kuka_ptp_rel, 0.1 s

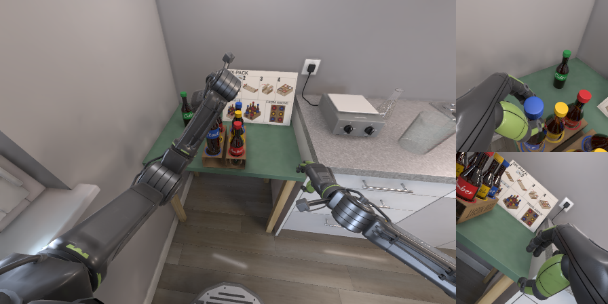R joints 21 59 -45 127 -1 -53 66, 487 -219 133, 47 6 -88, 88 11 47, 44, tips 15 17 124, 24 76 125, 6 76 125, -10 40 66, -22 39 60. L joints 61 -1 -30 77 -19 -109 104, 661 137 293, 57 -11 -82, -18 -98 0, 18, tips 17 -29 124, 23 -61 125, 6 -63 125, -10 -42 56, -22 -42 51. Torso joints 455. Base. Head 6 45. Camera 105 6 626, 70 8 -71, 11 -99 0

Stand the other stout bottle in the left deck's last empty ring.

R: PTP_REL {A1 0.06, A2 0.07, A3 0.03, A4 0.08, A5 0.12, A6 -0.05, A7 -0.02}
L: PTP_REL {A1 0.27, A2 -0.02, A3 -0.56, A4 -0.02, A5 0.43, A6 -0.46, A7 0.49}
L: GRIP(3.2)
